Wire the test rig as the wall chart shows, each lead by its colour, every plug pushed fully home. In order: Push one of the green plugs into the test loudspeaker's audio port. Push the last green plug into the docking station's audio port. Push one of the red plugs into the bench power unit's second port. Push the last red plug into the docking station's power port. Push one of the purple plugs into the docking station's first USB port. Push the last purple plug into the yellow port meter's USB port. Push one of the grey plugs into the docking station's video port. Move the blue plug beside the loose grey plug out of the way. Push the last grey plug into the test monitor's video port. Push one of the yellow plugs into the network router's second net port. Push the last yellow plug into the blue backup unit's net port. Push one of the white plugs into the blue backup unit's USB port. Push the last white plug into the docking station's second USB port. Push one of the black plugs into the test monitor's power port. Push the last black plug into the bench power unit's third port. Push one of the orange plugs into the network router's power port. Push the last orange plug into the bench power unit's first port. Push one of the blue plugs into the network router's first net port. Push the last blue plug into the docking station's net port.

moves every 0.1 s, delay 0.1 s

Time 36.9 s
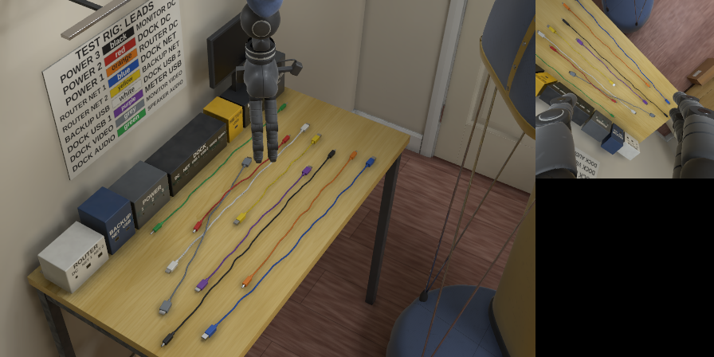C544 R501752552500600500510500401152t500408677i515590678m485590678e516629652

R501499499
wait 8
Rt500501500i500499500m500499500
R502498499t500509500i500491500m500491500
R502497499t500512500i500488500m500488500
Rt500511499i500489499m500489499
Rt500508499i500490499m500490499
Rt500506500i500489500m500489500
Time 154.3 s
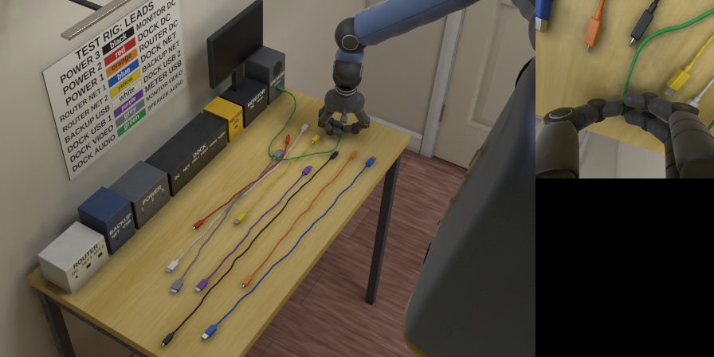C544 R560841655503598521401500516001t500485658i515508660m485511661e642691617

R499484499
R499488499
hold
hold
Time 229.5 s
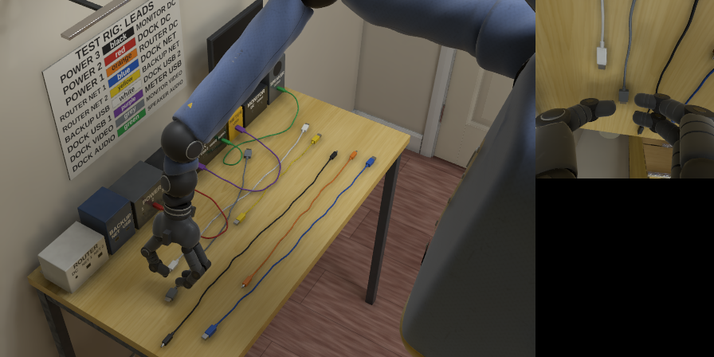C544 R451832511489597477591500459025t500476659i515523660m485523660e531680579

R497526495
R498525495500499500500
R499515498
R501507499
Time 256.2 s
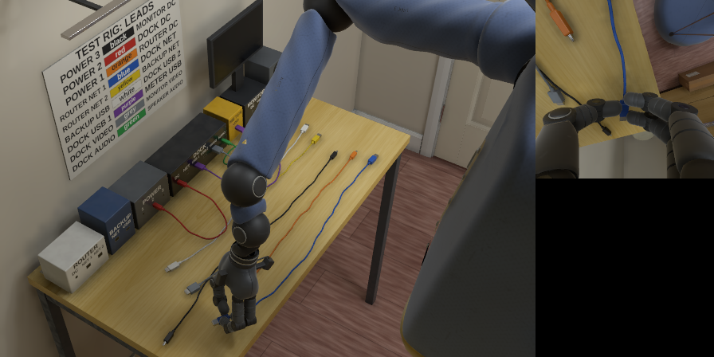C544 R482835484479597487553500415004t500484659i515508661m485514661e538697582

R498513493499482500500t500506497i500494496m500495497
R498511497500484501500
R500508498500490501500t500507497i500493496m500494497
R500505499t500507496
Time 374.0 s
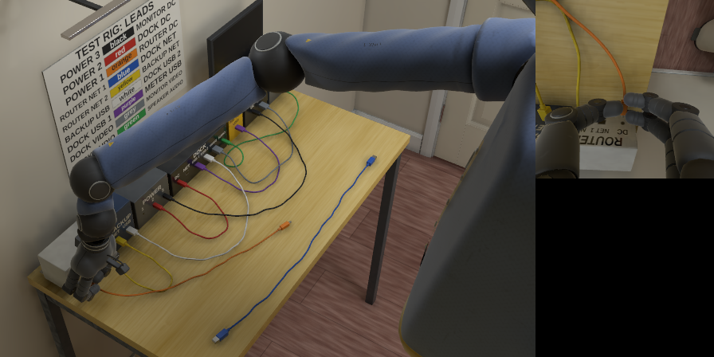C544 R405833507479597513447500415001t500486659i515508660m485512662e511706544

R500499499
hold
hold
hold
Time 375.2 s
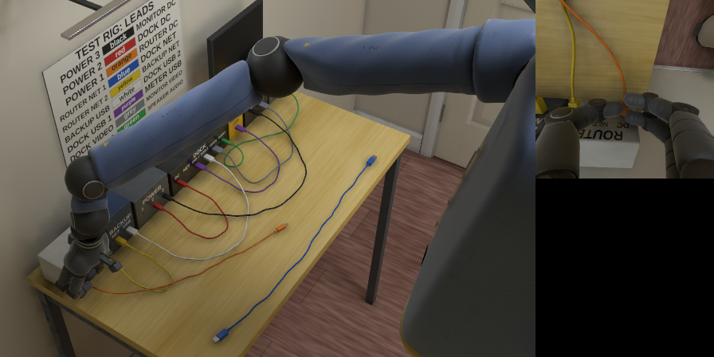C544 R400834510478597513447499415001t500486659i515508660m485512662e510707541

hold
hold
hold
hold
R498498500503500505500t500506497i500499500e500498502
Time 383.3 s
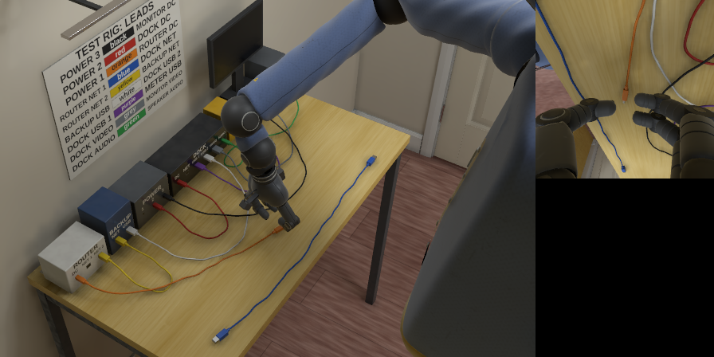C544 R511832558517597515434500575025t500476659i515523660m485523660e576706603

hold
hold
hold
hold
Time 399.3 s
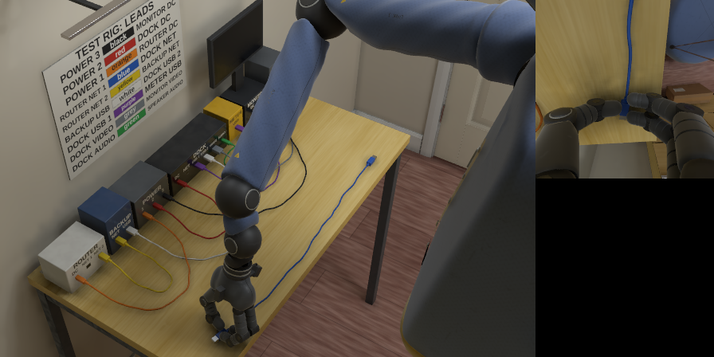C544 R480843482483597482572500431006t500484659i515512660m485514661e535698578

Ri500495500
Ri500495500
Ri500495500
Rt500503499i500499499m500499500
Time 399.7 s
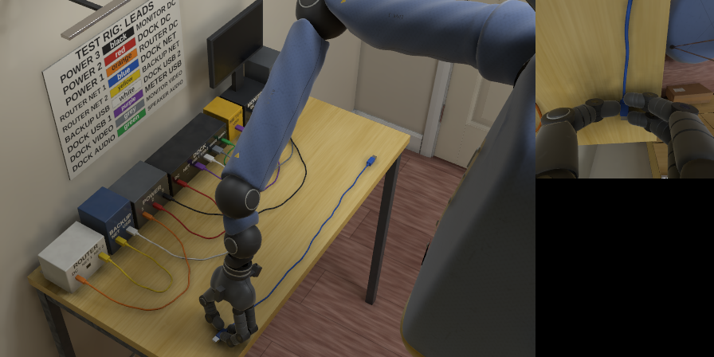C544 R480843482483597482572500431006t500482659i515507661m485515660e535698578

Rt500505498i500498498m500497499
hold
hold
R500496499t500504498i500497498
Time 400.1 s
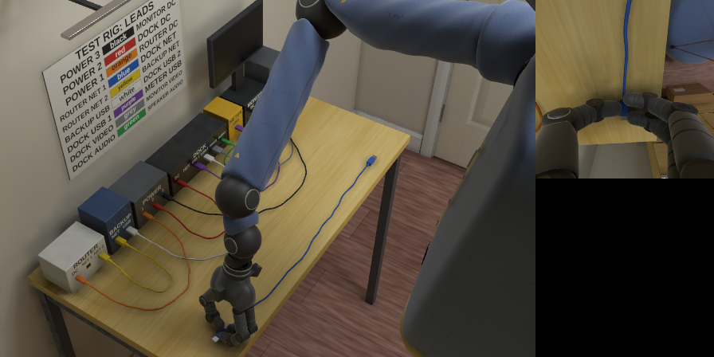C544 R480843482483597482572500431005t500483658i515507660m485514660e535698578

R500493499t500505498i500496498m500497499
R501490499m500496499
R501487498t500503499i500497498m500498499
R500485498t500503499m500497499
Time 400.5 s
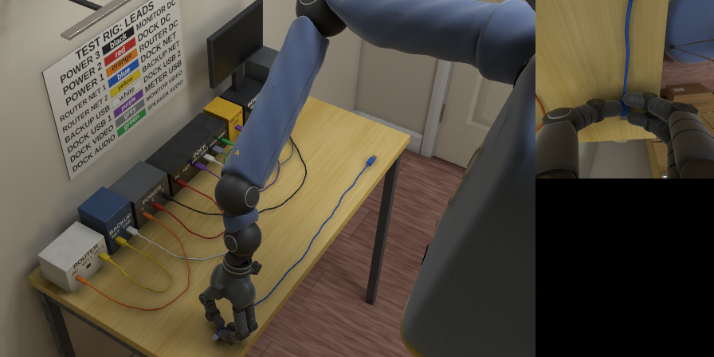C544 R480840482483597482572500431004t500484658i515507661m485514660e535697579

R500486499i500496498
R500491499
Rt500504498
hold
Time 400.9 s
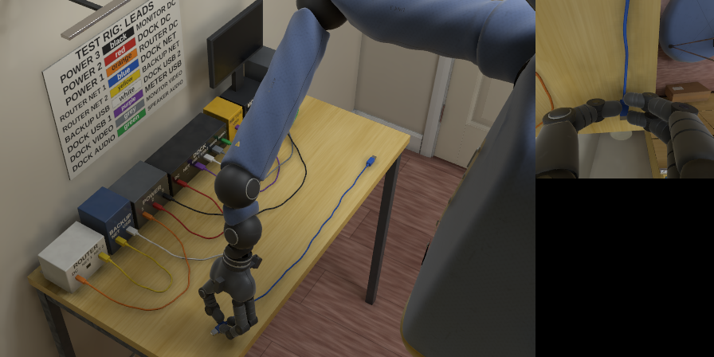C544 R480835482482597482572500431004t500484659i515507661m485514661e535693580

hold
hold
R493490502500508500500
R484481506500516499500e500492503
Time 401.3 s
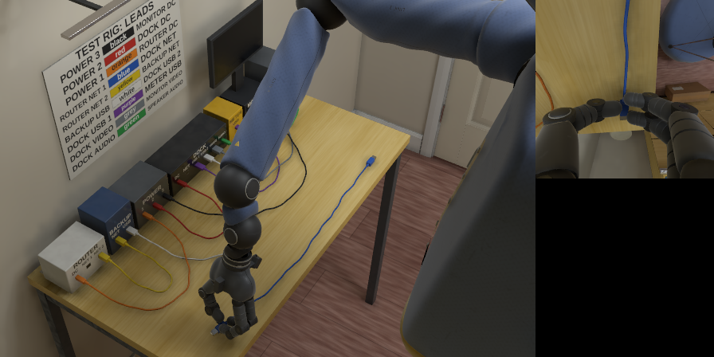C544 R480835482483597482572500431004t500484659i515507661m485514661e535693580

R477479509499518499500m500497498e498490501
R472482511499518499500t500505498i500495497m500496498e497492499
R468484512500518500500
R466488513500518500500t500506497i500494497m500495497
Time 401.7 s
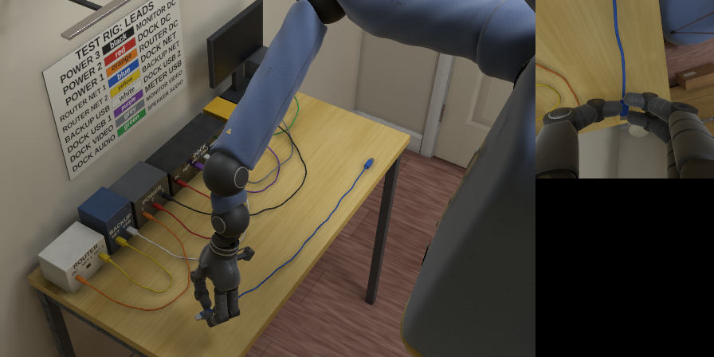C544 R471827486480597486552498415004t500484659i515507661m485514660e534690581

R466492513500518500500
R466494513500518500500t500504498i500496498m500497498e493501493
R466495513500518500500e492503491
R465497513500518500500t500505498i500495497m500496498e492503491
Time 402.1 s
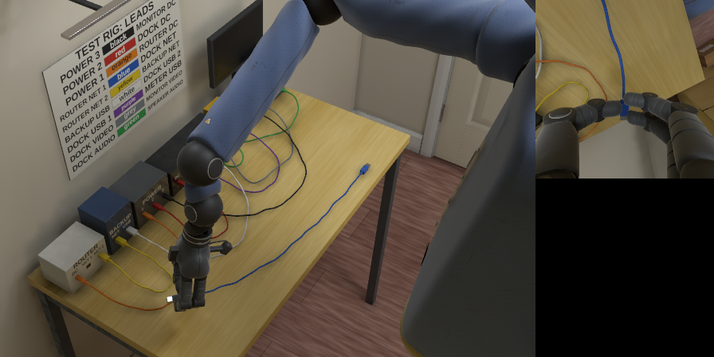C544 R456824493477597491527497404004t500485659i515507661m485514661e532690578

R465499514500518500500t500504498e492506490
R465500514500518501500e491508488
R466502514500518501500t500505497e491509487
R467503514500518501500m500495498e490511485
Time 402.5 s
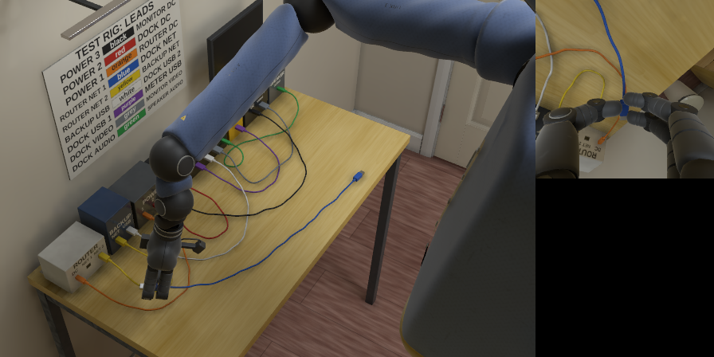C544 R440824500475597497499496400004t500485659i515507661m485514661e528692574

R467506514500518501500t500506497i500494497e490512484
R467507515500518501500t500507496i500493496m500494497e489513482
R467509515500518501500e488513480
R470511514500518501500t500508496
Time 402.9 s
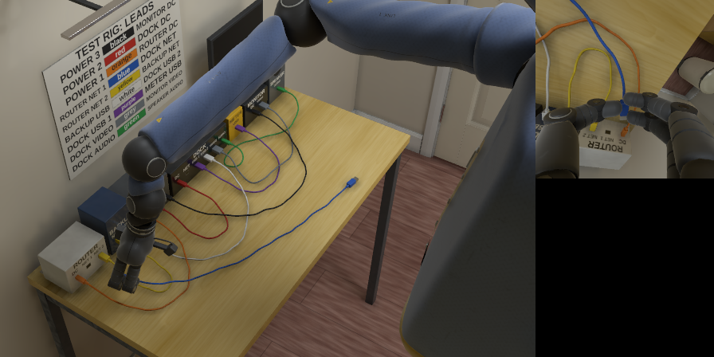C544 R425827507475597502471495404003t500485659i515507661m485514661e523696567

R474511512500518501500
R480510510500516501500
R487508506500510501500i500493496m500493496
R492504504
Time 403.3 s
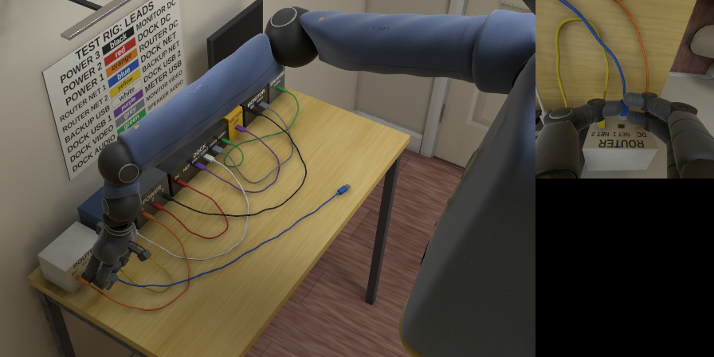C544 R414832514477597508447494415003t500485659i515507661m485514661e519702558

R497501501t500507497i500494497m500494497
Rt500505498i500495498m500496498
Rt500504498i500496498
hold
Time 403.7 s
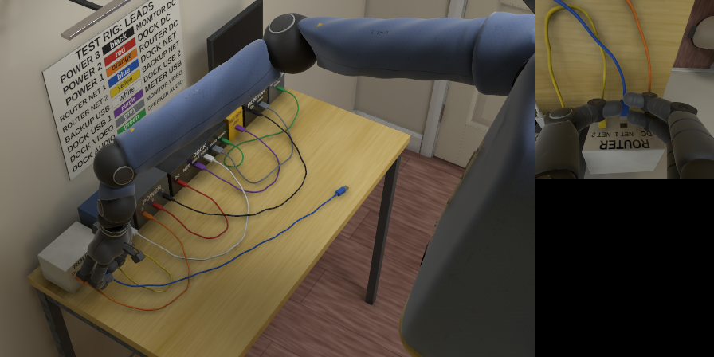C544 R412834515476597509445494417003t500485659i515507661m485514661e518704557

R499499500i500495497
R492499503500499500500
R487499506500498500500
R489500505
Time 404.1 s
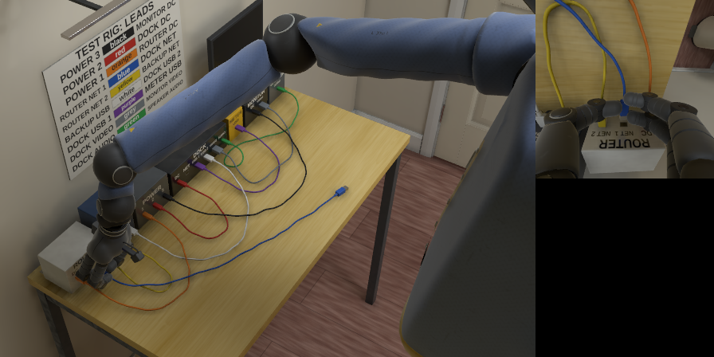C544 R410834516476597508445494417003t500485659i515507661m485514661e518704556

R493500503500499501500
R496499501
R497499502
R497499502t500505497
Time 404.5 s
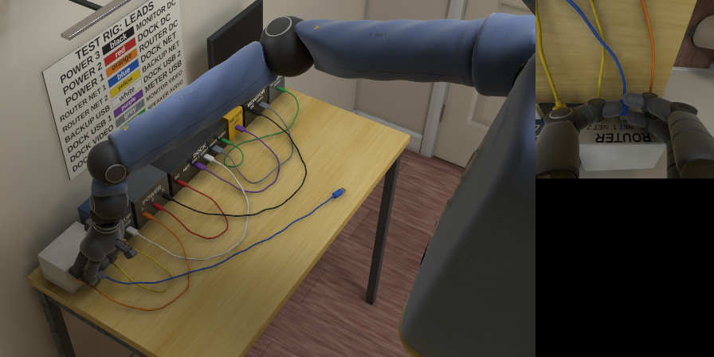C544 R407834518476597508447493416003t500485659i515507661m485514661e517704554

R496499502t500506497i500494497m500495498
Ri500494496m500494497
Rt500507496i500493496
Rt500508496
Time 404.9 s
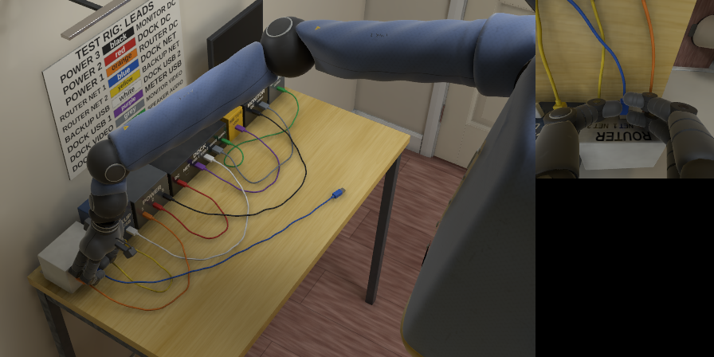C544 R406834518475597508447493416003t500485659i515507661m485514661e516704554

Rm500493497
Rm500494497
R496499502t500507497
R494499503501500501500t500506497i500494497m500495497
R495499502505500504500
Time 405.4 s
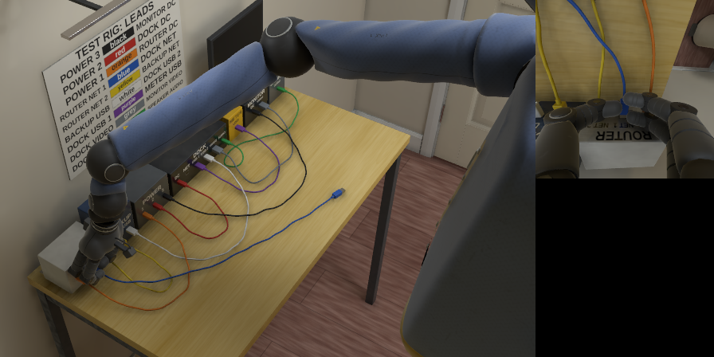C544 R406834519475597508446493416003t500485659i515507661m485514661e516704553

R496499501510500507500e498498497
R495499501512500509500i500495497e496497495
R495498502512499509500t500505497i500495498
R494498502511499509500i500496499m500497499
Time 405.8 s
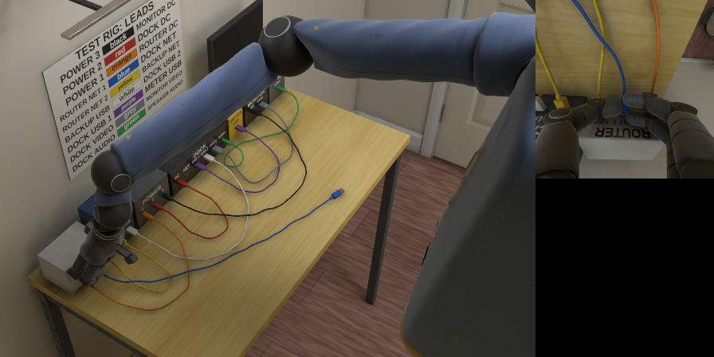C544 R405834519468593519447499415002t500484659i515506660m485512660e516703553

R493498503511499510500
R495499502510499511500
R495498503508499511500i500496499
R495498504505499507500
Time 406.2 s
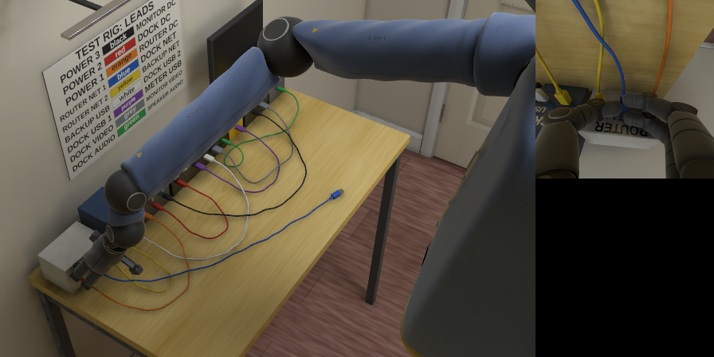C544 R404833520455583532448505415001t500484659i515506659m485510659e516704553

hold
hold
R498498501t500507496i500495500m500499499
R501498498t500508496m500498499
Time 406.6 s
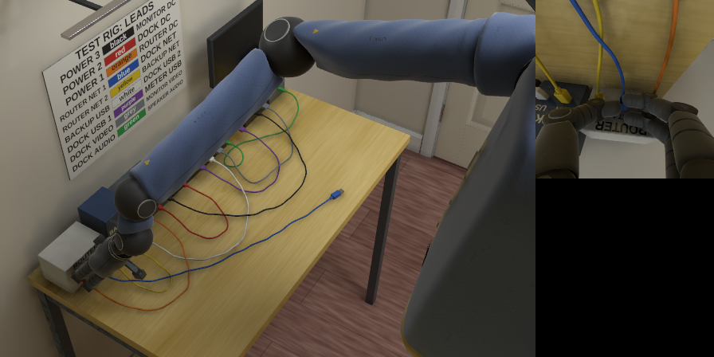C544 R404833520450579535449505414002t500484659i515506658m485510659e516704553

R503497497t500504497i500500501m500502500
R504495497t500497499i500510500m500509501
R504492496t500492499i500516500m500514501e499495501
R507490497500501500500t500491500i500515500m500512501e499495501
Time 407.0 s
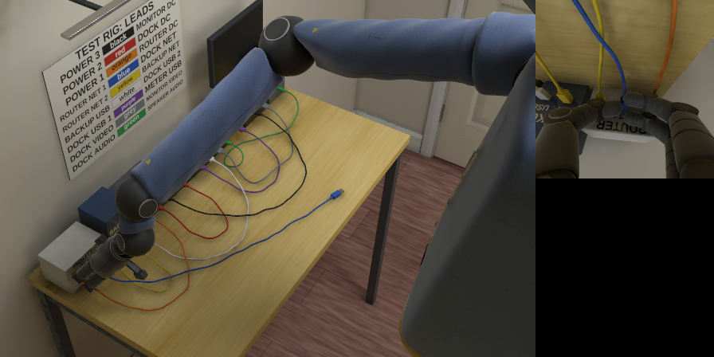C544 R405832519450579535448505414003t500484659i515509660m485512659e517704554

R518488501499507499500i500509501m500507501e504500506
R531487508498513498500
R541488515498516497500
R546490519498516497500e515510515
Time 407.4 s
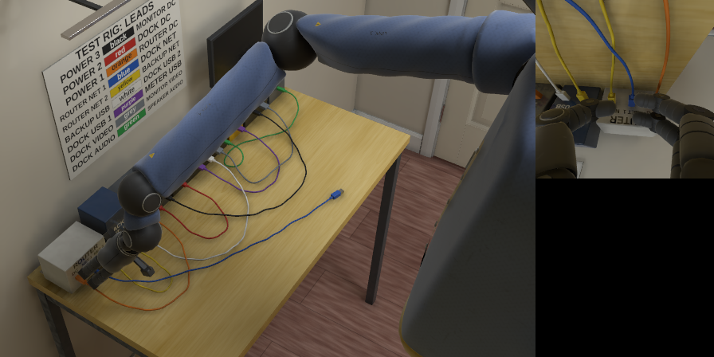C544 R412828520454580538440504420025t500476659i515523660m485523660e519703558

R547493521498517497500e516510516
R548495522498517497500e516510515
R548496522498517497500e511498514
R547496523497517497500e502478512
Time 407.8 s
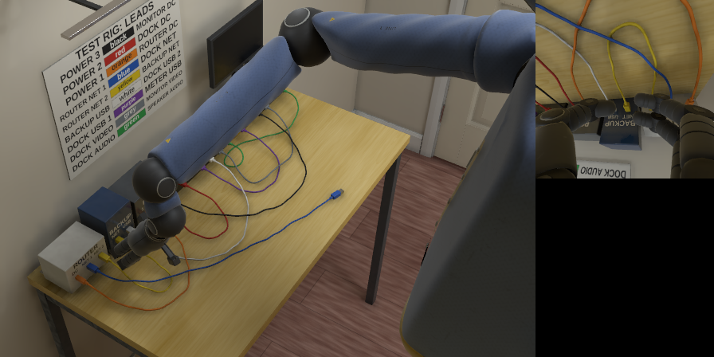C544 R434825530467583544423503436025t500475659i515523660m485523660e527707567

R547497524497517497500e497466511
R548497524497517497500e497462511
R548497525497517497500e497458510
R548497526496517497500e505467514
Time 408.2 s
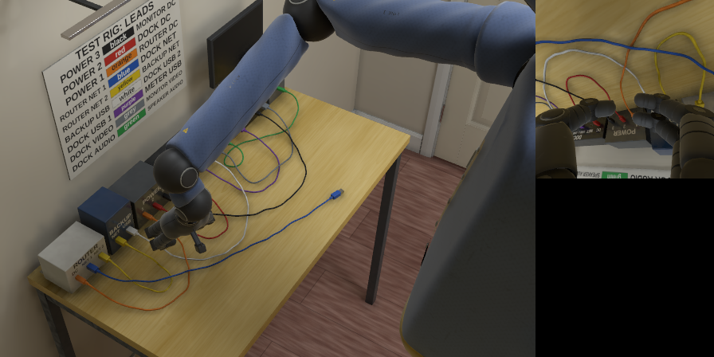C544 R454824540479586546410502456025t500475659i515523660m485523660e528693574

R548498526496517497500e517485521
R549499526496517497500e524494525
R548499526496517498500e522487523
R548498525496517499500e524484524
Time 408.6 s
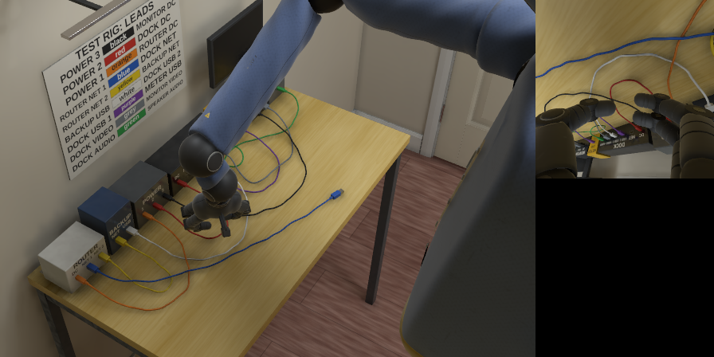C544 R476823551492589545402502480025t500475659i515523660m485523660e535684583

R548498524496517499500e531494526
R548500524496516499500e538500529
R547500525496516499500e542500530
R548500526496516500500e546502529
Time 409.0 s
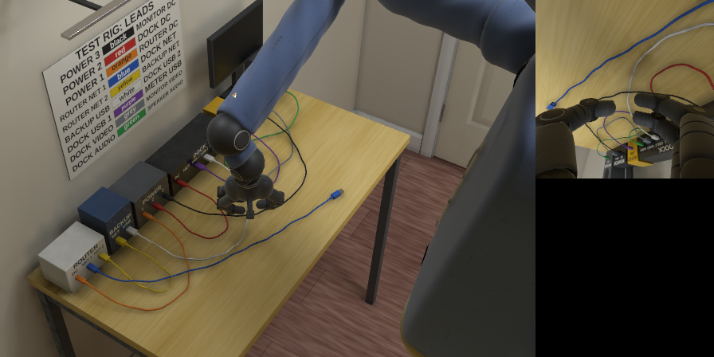C544 R497823562503592540400501504025t500475659i515523660m485523660e549679594

R548501525497516500500e547501528
R547502524497516501500e548499526
R546502524497516501500
R547503525497516501500
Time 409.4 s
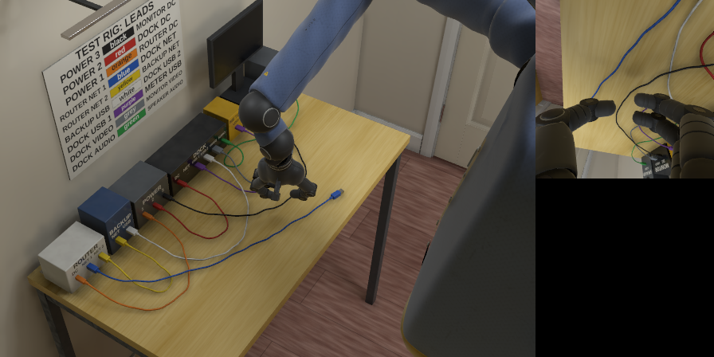C544 R518825573510594534404500528025t500475659i515523660m485523660e569679606

R547505524496516501500
R546506523496516502500
R539507520497516502500
R530508516498515502500
